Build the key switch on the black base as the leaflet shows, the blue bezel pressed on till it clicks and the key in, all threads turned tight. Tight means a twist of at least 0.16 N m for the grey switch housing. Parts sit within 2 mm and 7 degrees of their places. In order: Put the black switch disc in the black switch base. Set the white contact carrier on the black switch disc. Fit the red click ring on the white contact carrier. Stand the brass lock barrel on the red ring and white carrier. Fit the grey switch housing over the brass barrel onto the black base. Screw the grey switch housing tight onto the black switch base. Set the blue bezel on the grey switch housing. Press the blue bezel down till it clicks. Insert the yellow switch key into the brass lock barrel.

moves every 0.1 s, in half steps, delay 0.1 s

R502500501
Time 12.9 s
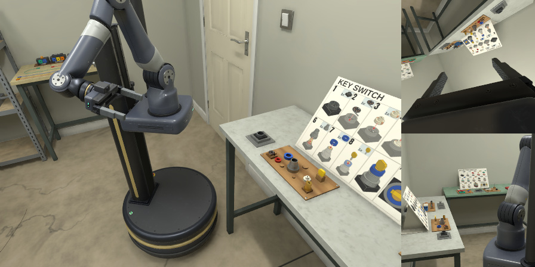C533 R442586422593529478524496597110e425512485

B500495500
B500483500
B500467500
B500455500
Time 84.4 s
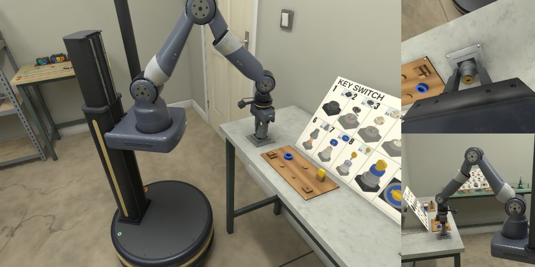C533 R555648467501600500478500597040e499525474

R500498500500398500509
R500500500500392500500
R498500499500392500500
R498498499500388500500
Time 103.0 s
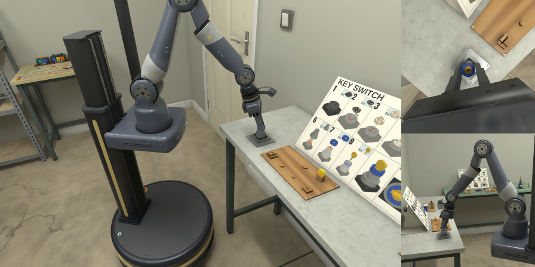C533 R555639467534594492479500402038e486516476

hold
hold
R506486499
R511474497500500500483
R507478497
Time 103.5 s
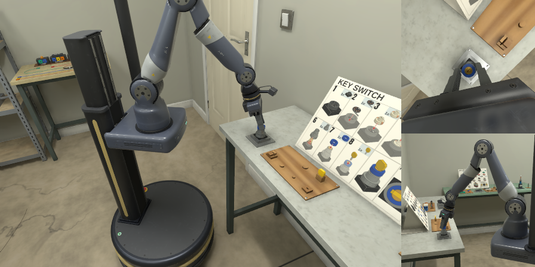C533 R557636467534594492479499402037e485515477

R501490498
hold
R500502500
R498508499
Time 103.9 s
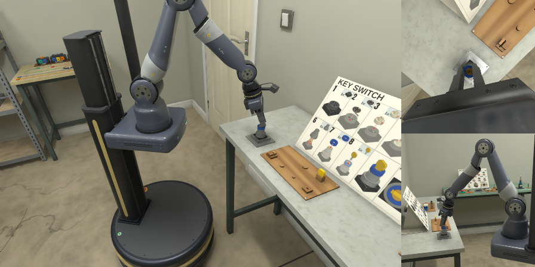C533 R557635466533594492479499402021e484515477

R498516499
R498518499
R497520501
R497526501
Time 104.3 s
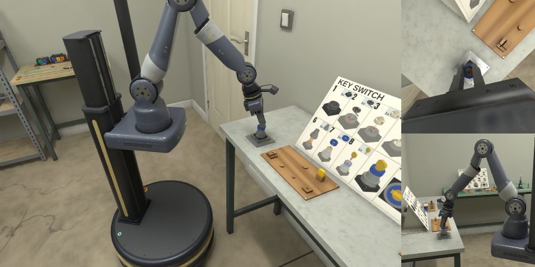C533 R557637466534594492479500402021e485515476

R498530499
R498534499
R498538499
R498538499501500503500
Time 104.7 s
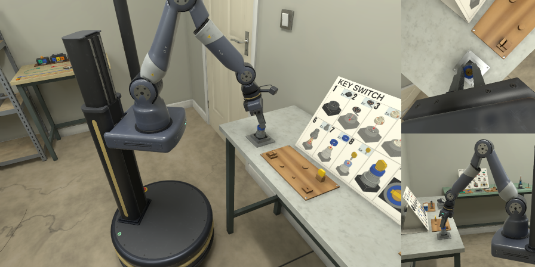C533 R557637466535593492479500402021e486516476

R498536499
R498524499
R498508499
R498494499
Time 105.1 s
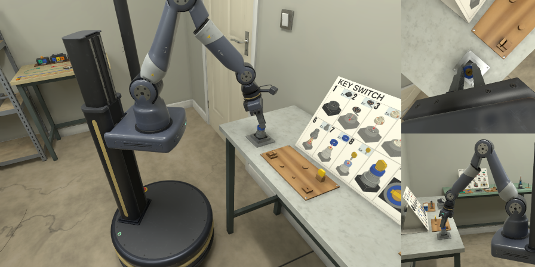C533 R557637466534594492479500402021e485515476

R498482499
R500480500
hold
hold
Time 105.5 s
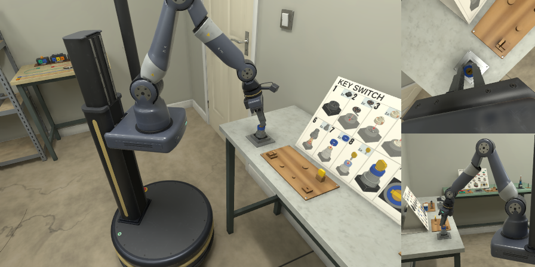C533 R557634467534594492479500402021e483514477

hold
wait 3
R504488486500496500515
R515480469500494500500
R529484445500488500500
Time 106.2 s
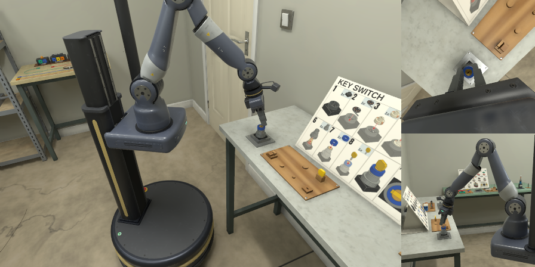C533 R558632464534594493481500402028e483514476

R540492424500482500500
R546498411501478498500
R548502407501476498500
R547506409498474499500
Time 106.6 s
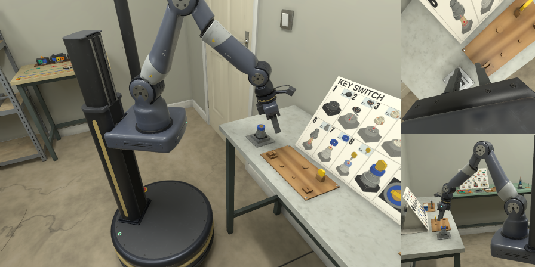C533 R567631448535594498494500400036e487517468

R547506409498472499500
R547504409499472497500
R548504407499474497500
R548506407500474500500
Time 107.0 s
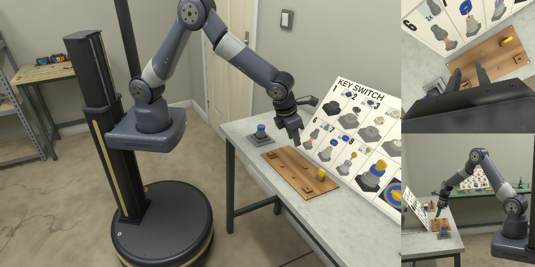C533 R579632425535593506517500402036e497529453

R548506407500476500500
R545510412499478497500
R542514420499482497500
R529518445498488499500
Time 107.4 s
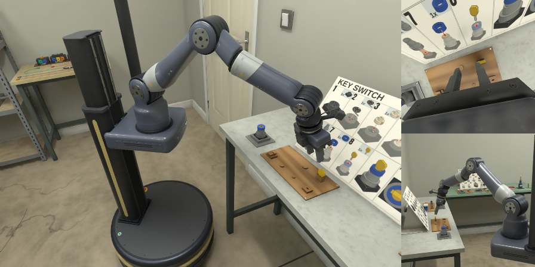C533 R589635406533594512534500406036e505545440

R516518470
R506510487
hold
hold
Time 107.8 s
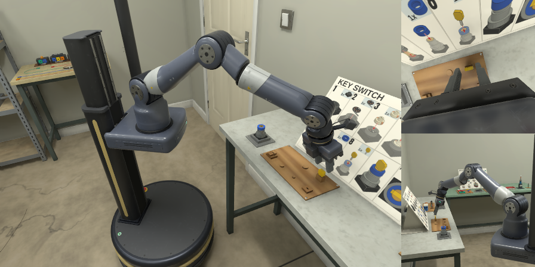C533 R592637402533594512536499407036e507551437

hold
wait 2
R498498503
hold
hold
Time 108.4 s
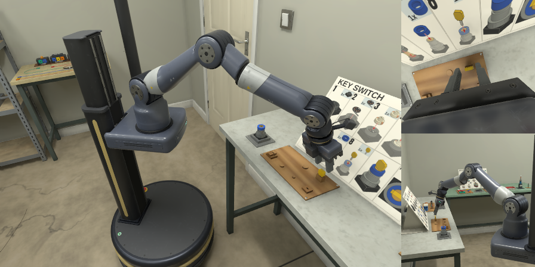C533 R592637402533594512536499407036e507550437

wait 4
R497514501
R497530501
R497536501
R497528501501500498500
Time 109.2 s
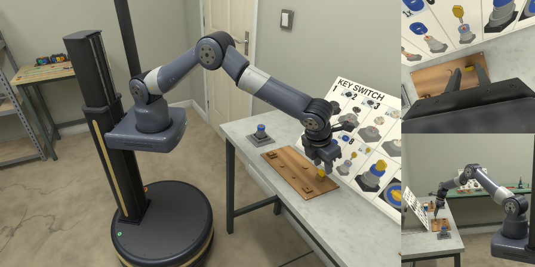C533 R592642402533594512536499407036e508553437

R497514501
hold
hold
R499498502500500500477
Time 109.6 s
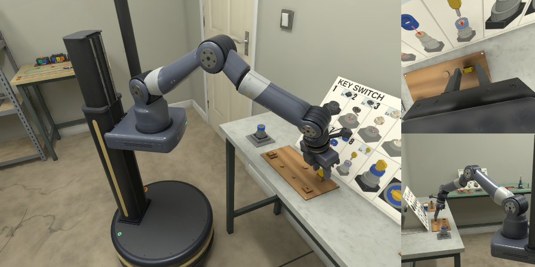C533 R592645402534593512536499407036e508553436

hold
hold
hold
hold
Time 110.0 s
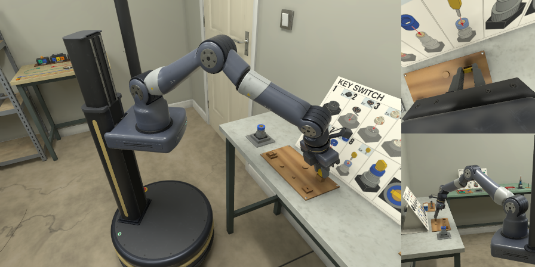C533 R592645402534593512536499407022e508553436

hold
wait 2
R498476499
R496454502
R485448524
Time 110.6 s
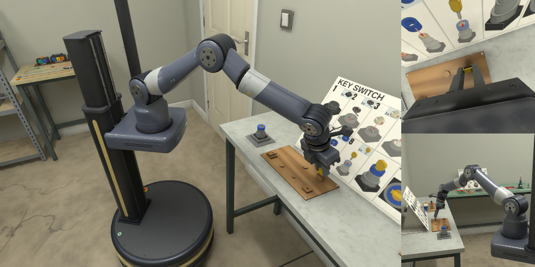C533 R592642402534593513536499407022e508553436

R472456549
R461464570
R454474582
R450478589
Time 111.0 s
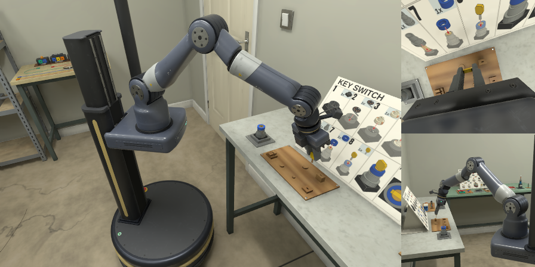C533 R584633416534593512536499407022e500536446

R450482589
R450482589
R448482588502500501500
R447482589
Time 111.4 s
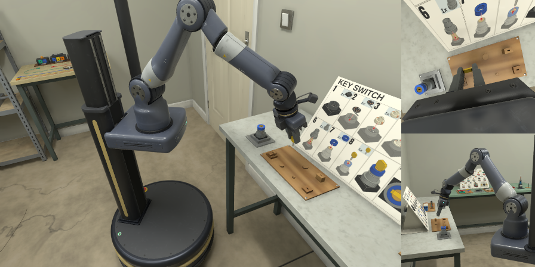C533 R573629435534593512536499407022e492524457

R451482587
R451482587
R452484585
R453490584
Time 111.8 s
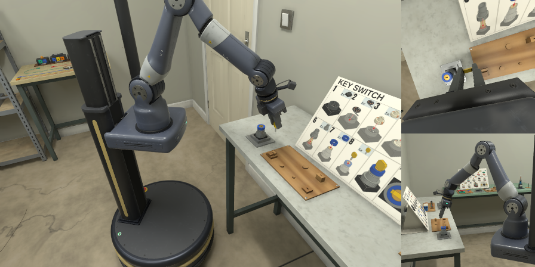C533 R562626454534593513536500407022e483515467

R456496574
R467506553
R481512531
R492510514
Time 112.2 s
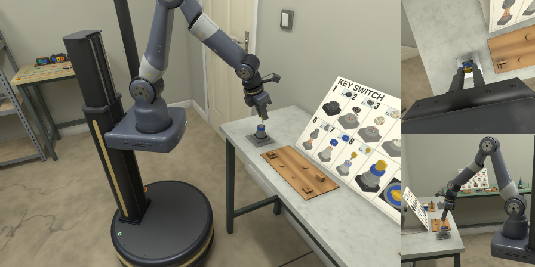C533 R556626466534593513536500407022e478512472

hold
hold
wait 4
R499500497
hold
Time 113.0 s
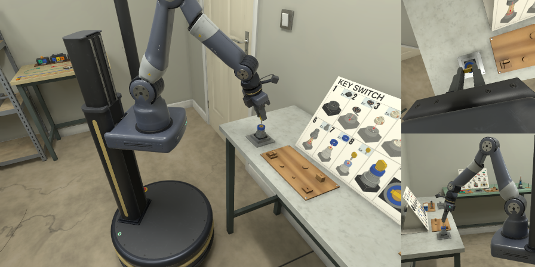C533 R555627467534593513536500407022e478512473

hold
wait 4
R499504502
R501510503
R500512500
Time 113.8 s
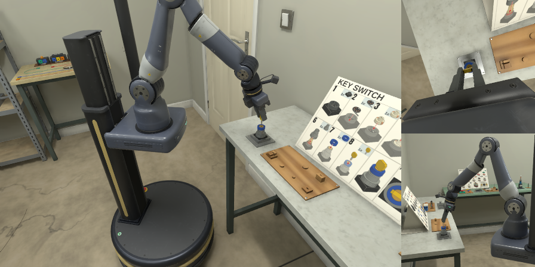C533 R555628467534593513536500407022e479513472

R498508499
R498506499
R498506499
R498510499
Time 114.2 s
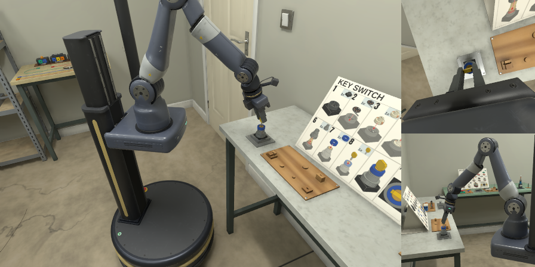C533 R555630467534593513536500407022e480513472

R498510499
R500512500
R497514501
R497514501
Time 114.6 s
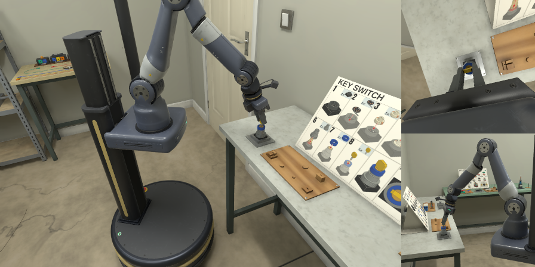C533 R556633467534593513536500407022e482514472

R498510499
R498506499
hold
hold
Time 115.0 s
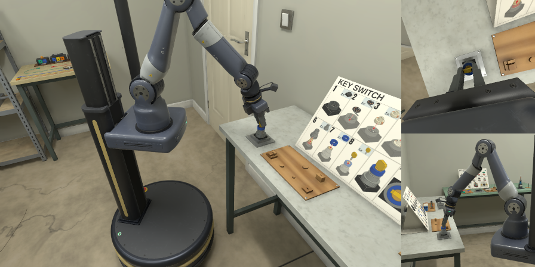C533 R555635467534593513536500407022e484515471

R500500500500500500512
hold
hold
hold
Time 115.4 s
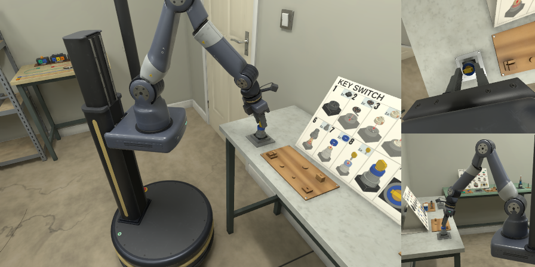C533 R556635467534593513536500407034e484515471

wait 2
R497470501
R494438501
R475420503
R455420505
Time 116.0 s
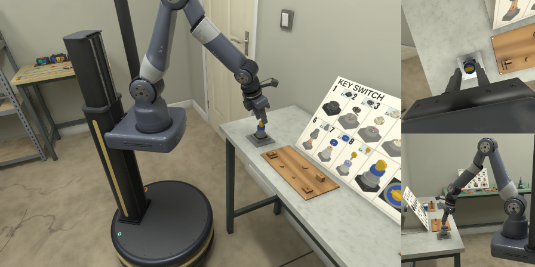C533 R555627467534593513536500407034e475511473

R442432506
R446456507
R467478503
hold
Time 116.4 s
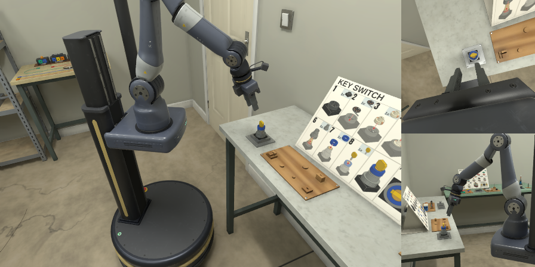C533 R543614469534593513536500407034e460506477

hold
R500500500
hold
hold
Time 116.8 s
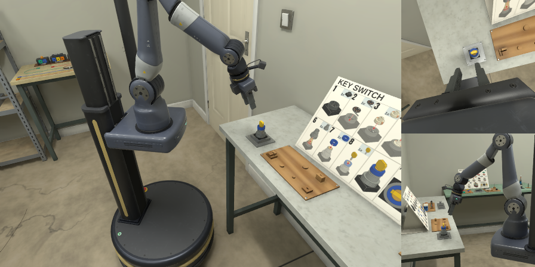C533 R543614469534593513536500407034e460506477

hold
hold
hold
hold
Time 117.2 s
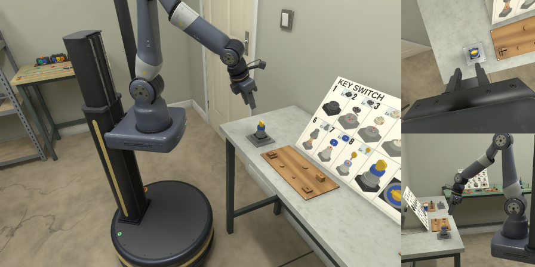C533 R543614469534593513536500407034e460506477

hold
hold
hold
hold
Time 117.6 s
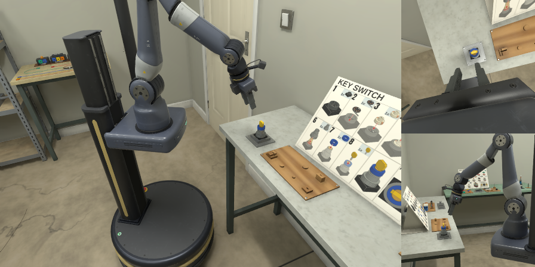C533 R543614469534593513536500407034e460506477

done
